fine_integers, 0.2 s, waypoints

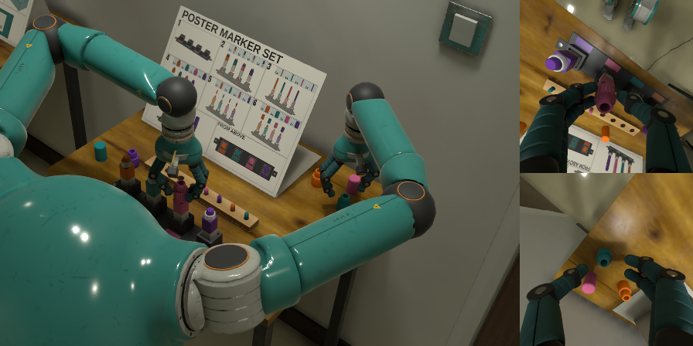R 620 -235 72, 0 1 -100, -58 82 0, 51, tips 0 -35 145, 12 34 146, -12 34 147. L 383 38 116, 1 -1 -100, -37 93 -1, 27, tips 0 23 145, 12 -20 146, -12 -21 147. Base. Camera -436 -502 1069, 67 30 -67, 47 -88 7
62012,-23509,7223,-9494,29869,109,5148,0,-3479,14494,1152,3366,14641,-1151,3392,14661,38334,3833,11613,-5862,30781,-151,2682,0,2308,14512,1151,-2038,14640,-1152,-2130,14681,0,0,0

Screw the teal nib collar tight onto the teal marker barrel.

61931,-23429,7281,-9628,29850,67,5080,0,-3488,14491,1151,3375,14634,-1151,3401,14655,38244,3697,11601,-18212,25528,-159,3285,0,2491,14511,1152,-2445,14642,-1152,-2448,14685,-52,-40,-1
